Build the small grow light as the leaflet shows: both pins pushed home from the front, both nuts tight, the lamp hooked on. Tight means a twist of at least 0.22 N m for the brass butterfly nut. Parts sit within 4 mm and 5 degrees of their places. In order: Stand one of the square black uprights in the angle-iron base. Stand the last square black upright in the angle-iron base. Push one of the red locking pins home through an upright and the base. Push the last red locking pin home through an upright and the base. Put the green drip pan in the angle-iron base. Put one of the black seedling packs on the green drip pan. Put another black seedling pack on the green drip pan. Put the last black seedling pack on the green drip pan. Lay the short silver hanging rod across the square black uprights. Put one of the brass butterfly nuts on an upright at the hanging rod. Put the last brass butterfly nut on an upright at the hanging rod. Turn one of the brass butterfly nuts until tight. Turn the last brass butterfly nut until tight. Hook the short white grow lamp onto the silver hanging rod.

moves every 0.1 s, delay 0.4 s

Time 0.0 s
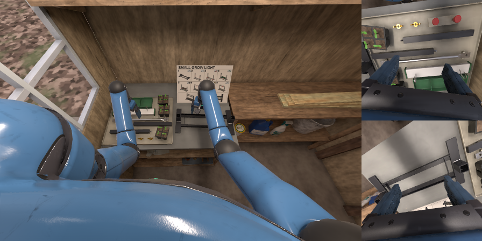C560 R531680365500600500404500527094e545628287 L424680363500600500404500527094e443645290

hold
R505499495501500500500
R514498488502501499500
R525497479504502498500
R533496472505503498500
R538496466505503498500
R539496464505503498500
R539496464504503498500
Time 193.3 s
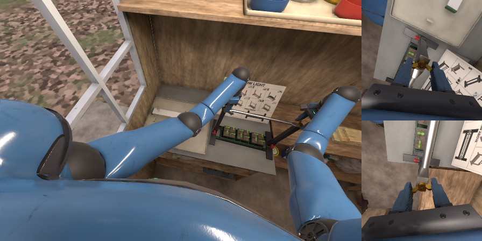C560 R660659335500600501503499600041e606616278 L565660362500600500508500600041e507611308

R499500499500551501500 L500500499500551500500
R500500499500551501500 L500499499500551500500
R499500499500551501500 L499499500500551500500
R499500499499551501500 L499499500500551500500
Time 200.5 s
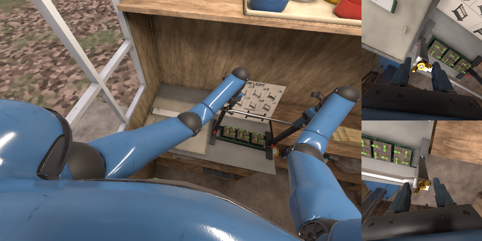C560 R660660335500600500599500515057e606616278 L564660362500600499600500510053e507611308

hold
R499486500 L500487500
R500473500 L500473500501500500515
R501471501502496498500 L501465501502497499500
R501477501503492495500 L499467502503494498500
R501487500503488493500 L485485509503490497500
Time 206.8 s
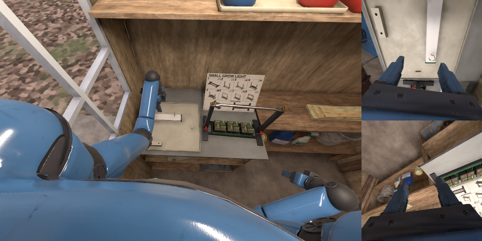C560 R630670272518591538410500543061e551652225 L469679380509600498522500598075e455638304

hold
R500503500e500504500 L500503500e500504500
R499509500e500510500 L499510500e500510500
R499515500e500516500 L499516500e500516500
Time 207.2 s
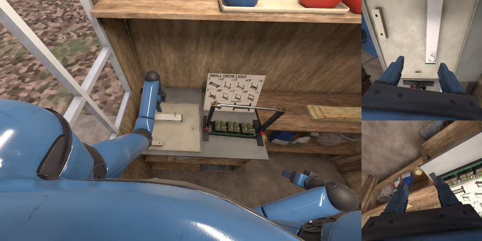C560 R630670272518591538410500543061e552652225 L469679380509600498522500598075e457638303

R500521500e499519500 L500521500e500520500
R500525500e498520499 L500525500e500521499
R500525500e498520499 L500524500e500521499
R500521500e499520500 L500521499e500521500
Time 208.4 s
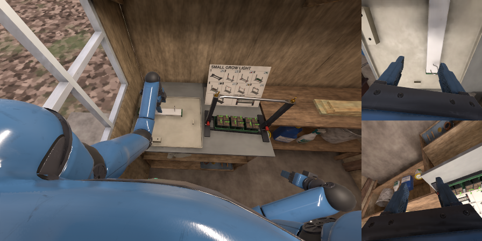C560 R630672272518591538410500543061e551652224 L469681380509600498522500598075e457639303

R500519500e500520500 L500519500e500520500
R500519500e500520500 L500519500e500520500
R500516500e501520501 L500516500e500520501
R500511500e503518501 L500511500e500517501
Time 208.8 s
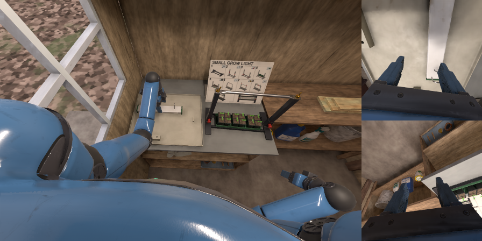C560 R630672272518591538410500543061e551652224 L469681380509600498522500598075e456639303

hold
R500501499
hold
hold
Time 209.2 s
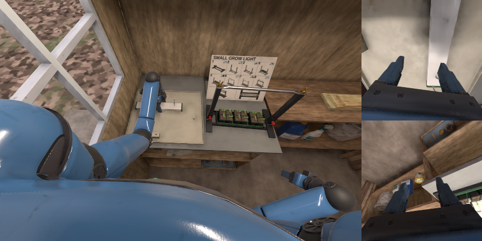C560 R630671272518591538410500543061e552652224 L469680380509600498522500598075e456638303

hold
L489500508500497500500
L477499516501494501500
L468498521500492501500
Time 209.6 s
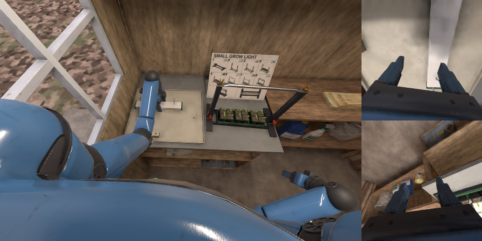C560 R630670272518591538410500543061e552652225 L469679380509600498522500598075e456638304

L464499522500491500500
L470501518500492500500
L481504511500494500500
R500500500 L492503505500496500500
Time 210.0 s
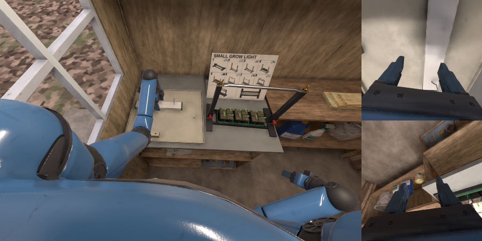C560 R630670272518591538410500543061e552652225 L464679384508600499518499598075e455637306

hold
hold
L500499500
L500501501
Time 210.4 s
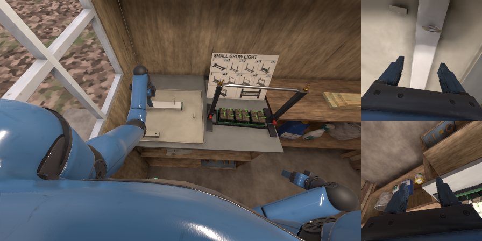C560 R630670272518591538410500543061e552652224 L452680391509600500506500600075e450632312

L502511501
L504521501500501500500
L503525500
L502525500
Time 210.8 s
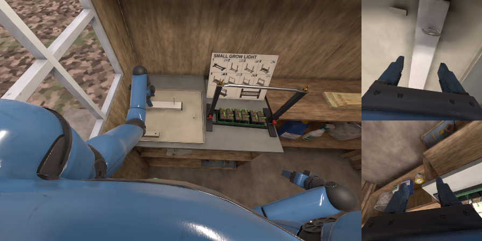C560 R630670272518591538410500543061e552652225 L451680392509600500504500600075e449632313

L502521499
L501515500
L500507500
hold
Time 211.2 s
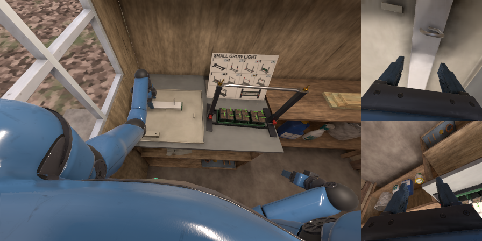C560 R630670272518591538410500543061e552652225 L452688392509600499505500600075e450632313

hold
L500500499500500500460
L500500500500500500460
L500500500500500500460
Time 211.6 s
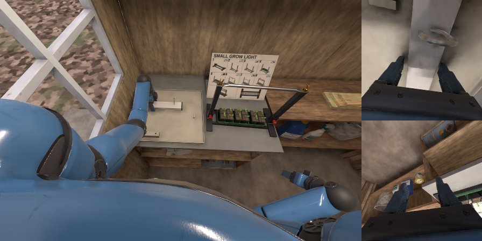C560 R630670272518591538410500543061e552652225 L453695392509600499505500600075e450632313

hold
L500500500500500500460
L500500500500500500490
L500500500500500500490
L500500500500500500490
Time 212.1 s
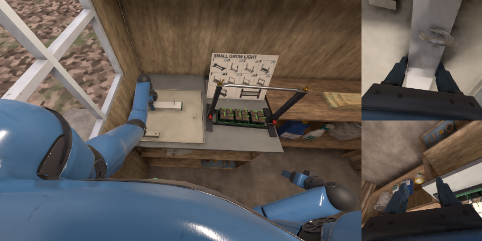C560 R630670272518591538410500543061e552652225 L453695392509600500505500600056e450632313

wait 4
L500491500
L500481500
L500473500
L500470499
L500473499
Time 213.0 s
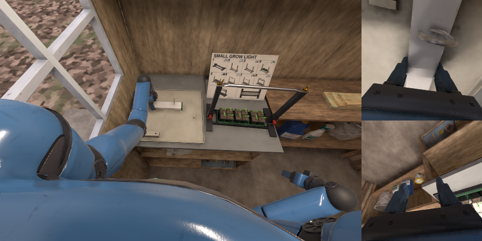C560 R630670272518591538410500543061e552652225 L453694392509600499505500600056e450632313

L500481500
L500490501
L500496500
hold
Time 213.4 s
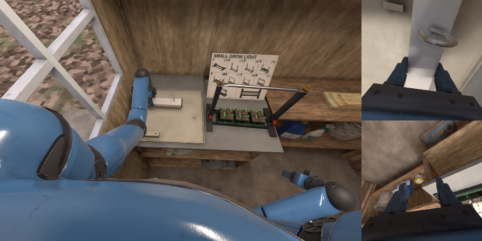C560 R630670272518591538410500543061e552652224 L453683392508600500505500600056e450632312

hold
hold
hold
R501498504503501503492 L509497493
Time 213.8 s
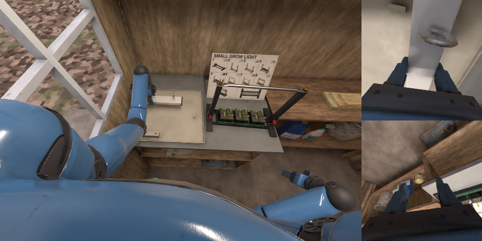C560 R630670272518591538410500543061e552652224 L453680392508600499505500600056e450631313

R501497509506503506500 L519495485502501499500
R500497515508504509500 L530493476503501499500
R498496520511505512500 L537492470503501499500
R496496524512504513500 L540492466503502499500
R492498527511503514500 L540493465503502498500
R489498530511503515500 L541495466502501498500
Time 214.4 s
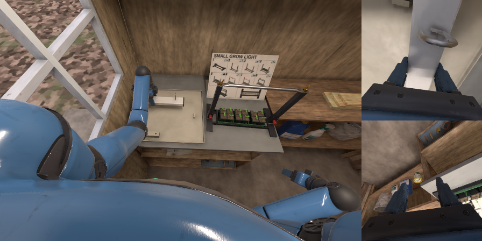C560 R630669274515590541411494545061e554652225 L457679389509600501506499600056e452634309

R487498530511502515500 L542496467502501498500
R485497530511501515500 L543496468502502498500
R483496529511501516500 L545497470
R482495527511501516500 L547497474501501499500
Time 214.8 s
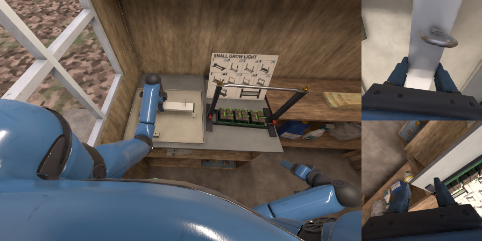C560 R628668285501584555418469548053e559652227 L474676375510599506508493599056e457642296

R482494525511501515500 L548497477
R482493523511502515500 L550496480500501498500
R482492520511503515500 L551495483
R483491518512503515500 L552495486
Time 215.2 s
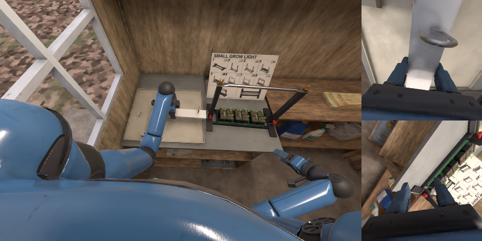C560 R621667298484572568429444543053e562652228 L493675361511599509509490599056e462646285

R485491516512504514500 L552494488499500499500
R487491513511505514500 L552492490498500499500
R489491511511506514500 L552491491
R491491510511507513500 L553490491498501500500
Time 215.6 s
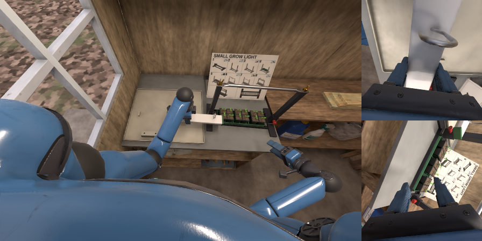C560 R613664309471554579446423534053e561652228 L515673352512599510510489599056e469646283

R493492509511508513500 L552489492498501500500
R495493508511509513500 L552487492498500500500
R497494506511509512500 L551486492497500500500
R499495505510509511500 L551484492497500500500
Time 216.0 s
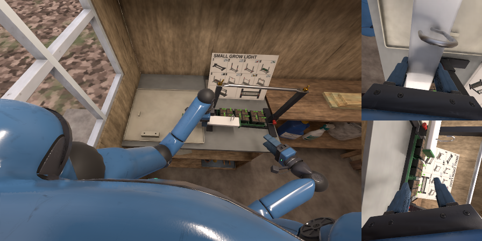C560 R607660315468533589467408522053e556652226 L538671347512599508510491599056e481641287

R500497504508508509500 L550484492497500500500
R499498503506505507500 L547484491498500500500
R500499501504503504500 L541484492498500500500
R500499500502502502500 L531487494498500500500
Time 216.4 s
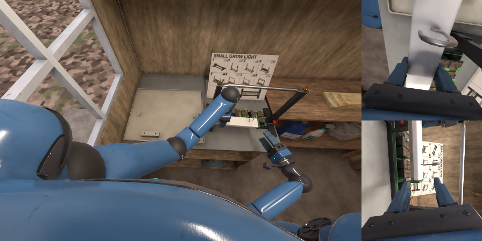C560 R605657319475512596488401509053e550652223 L561666344510599504510495599056e496632292

L521490496
L510494498
hold
hold
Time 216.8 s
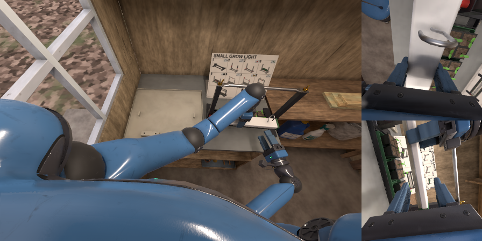C560 R605657320483501599500400501053e547652221 L581660340508600500510499599056e511617296

hold
R498499511
R497499522
R496498526
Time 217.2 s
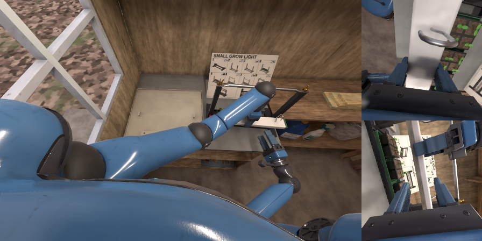C560 R605656321484500599500400500053e547652220 L587658339508600500510500599056e516611296

R496498525
R497499520
R498499514
R498499507
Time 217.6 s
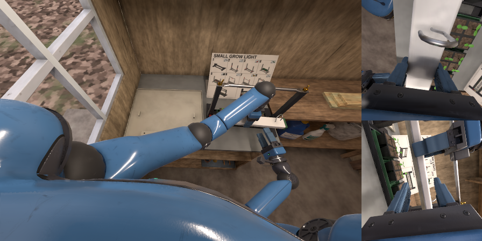C560 R604656326484500599500400500053e549652221 L587658339509600500510500599056e515612296

hold
hold
R500500499500500500460
R500500499500500500460
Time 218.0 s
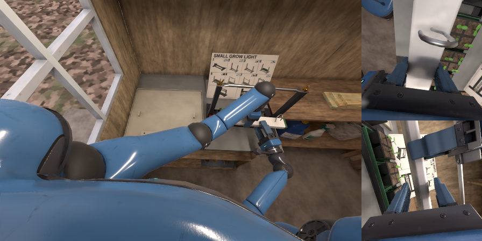C560 R603656335484500599500400500053e553652223 L587658339508600499510500599056e515612296

R500500500500500500460
R499499500500500500460
R499499500500500500469
hold
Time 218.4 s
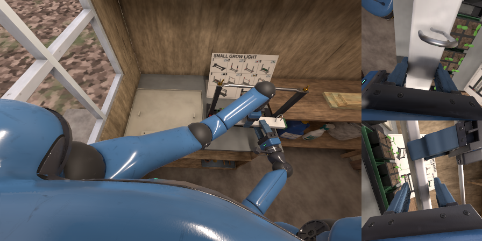C560 R603656335484500599500400500052e553652224 L587658339509600500510500599056e515612296

hold
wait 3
L500500499500500500519
hold
hold
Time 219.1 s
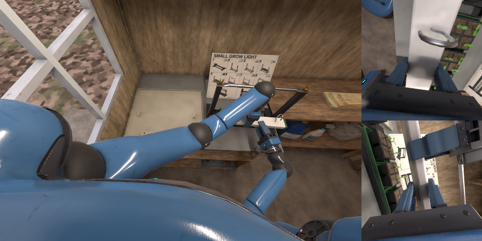C560 R603656335484500599500400500030e553652224 L587658339509600499510500599056e515612296

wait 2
R500498499
L499493500
L498480500
L496466500
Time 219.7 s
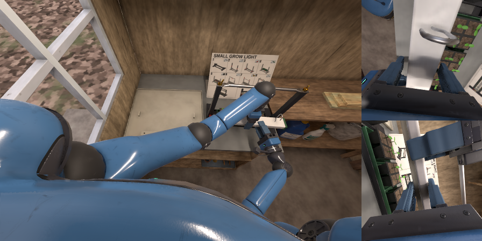C560 R603656335484501599500400501030e553652224 L587658339509600499510500599075e515612296

L495455500
L496457500501499496500
L498469499503498490500
L495480499504497486500
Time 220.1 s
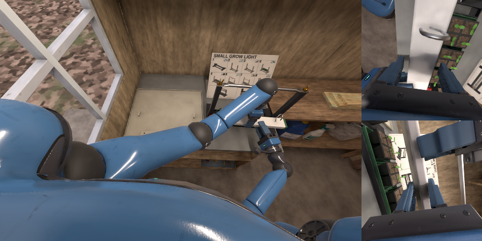C560 R603656335484501599500400501030e553652223 L586652339509600499510500599075e516611296

L489483499505495484500
L481485500505493484500
L474487501505492484500
R500496504 L465491502505490486500
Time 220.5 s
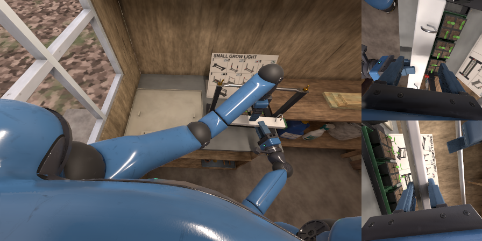C560 R603656335484501599500400501030e553652224 L585636339519598503508495600075e515612297

R501492511 L456495503504488488500
R501489517 L451499504503488490500
R502486520 L449503505502487493500
R502485521 L448507506501487495500
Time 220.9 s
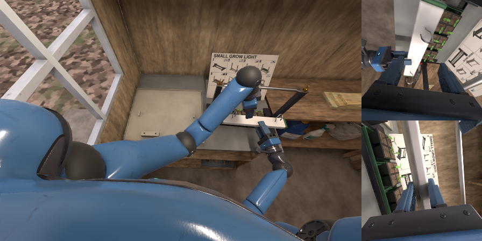C560 R603656335484501599500400501030e553652224 L576629339541590514494487599075e504625294

R502486521 L448510506500487497500
R502487519 L448512506499486498500
R502488515501500500500 L448514507498486499500
R501492510 L448516507498486500500
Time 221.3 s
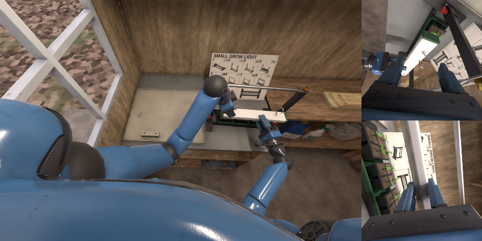C560 R604651343484501599500400501030e557652227 L554629341549583527473485595075e488638288

L448517507498486500500
L449518508498486501500
L449519508497486501500
L449520508497485501500
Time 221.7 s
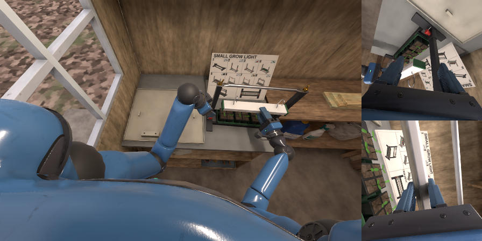C560 R605646351484500599500400500030e561652232 L531635344546582536454487588075e473646281

L450521509497485502500
L450521510496485502500
L450522510496484501500
L451522511496484501500
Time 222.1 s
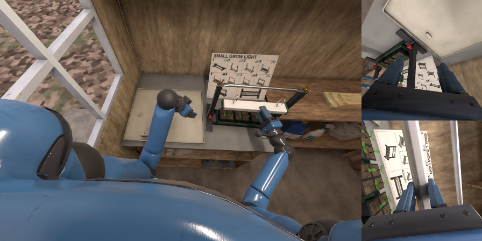C560 R605646352484500599500400500030e562652233 L508643347537583541436491576075e462650273

L451522511496484501500
L451522512496484501500
L451522513496484501500
L452521514497483500500
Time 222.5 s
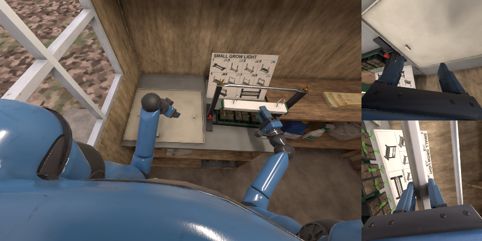C560 R605646352484500599500400500030e562652233 L486652351526586544420494560075e455652266

L452519516497483500500
L453517516497484499500
L457514515498485499500
L465511513498488499500
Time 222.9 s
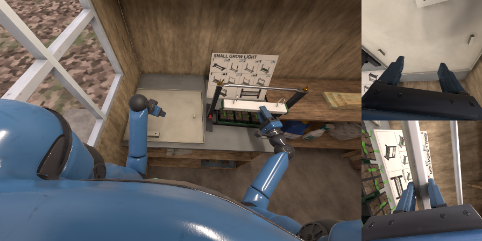C560 R605646352484500599500400500030e562652233 L465662357515589543408496539075e452652264

L475507510499491499500
L485504506500495500500
L494501503500498500500
hold
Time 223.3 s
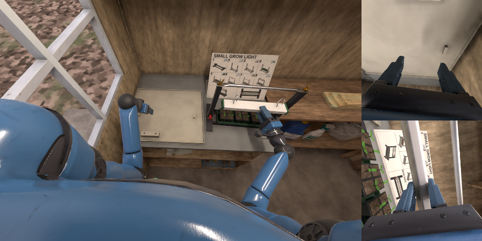C560 R605646352484500599500400500030e562652233 L445669363507590542401500517075e451651267

hold
hold
R501498512
R503498524
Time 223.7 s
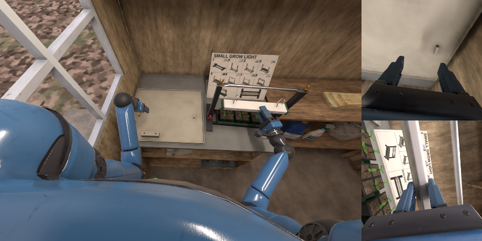C560 R605646352484500599500400500030e562652233 L440671366505591542401501510075e449651270

R504498530
R504498531 L500500500
R503495528501500501500
R502491522
R501484512
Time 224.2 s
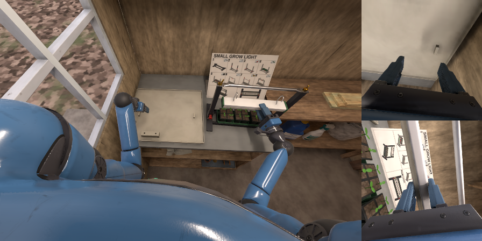C560 R605646357484500599500400500030e565651237 L440671366505591542401501510075e449651270

R500479504
R500477501
R500478500
R500482497
